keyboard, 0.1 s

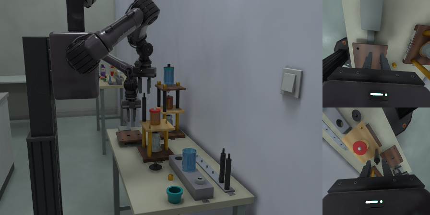R -81 278 1514, 0 100 0, -97 0 24, 32. L -171 489 1730, 1 100 0, 96 -1 27, 22. Base. Camera 602, 0 23 97, 100 -1 0

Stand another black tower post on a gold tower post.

R> d9 r15 s10 q2
